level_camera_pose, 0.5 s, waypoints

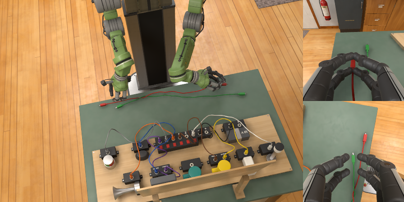R -279 1388 820, -28 95 -12, -39 0 92, 15, tips 18 -15 147, 18 15 146, -18 16 147, -18 -16 147. L 242 1439 907, 87 49 8, 9 0 -100, 0, tips 18 4 145, 18 -5 146, -18 -9 147, -18 7 146. Base. Camera 1496, -7 87 49, 100 8 0
R430847455472595488461500592015t500500500i500500500m500500500r500500500 L560860477587549508509500400000t500500500i500500500m500500500r500500500 B500500500

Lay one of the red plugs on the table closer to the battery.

Rt500500499m500499500 L558851476580559498498500400000t500468477i500544462m500547461r500455462
